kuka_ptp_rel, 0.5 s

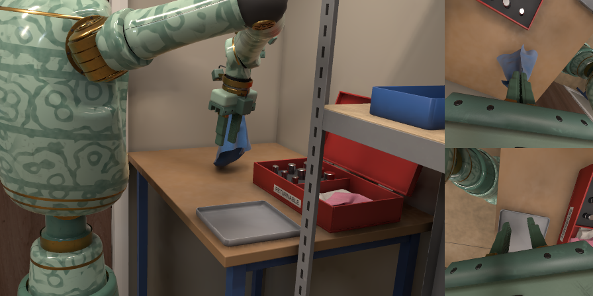R joints 124 46 -124 128 -93 70 -60, 354 -161 184, -6 19 -98, 93 38 1, 32. L joints 101 20 -80 79 -134 129 -62, 520 91 283, 0 0 -100, -97 -25 0, 2. Torso joints 371. Base. Camera -117 -1176 449, 40 88 -25, 91 -40 5

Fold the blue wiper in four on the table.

R: PTP_REL {A1 -9.43, A2 3.16, A3 5.54, A4 -4.43, A5 7.45, A6 -10.00, A7 3.54}
L: PTP_REL {A1 4.21, A2 0.57, A3 -0.42, A4 3.27, A5 3.21, A6 2.34, A7 -5.12}
L: GRIP(0.0)
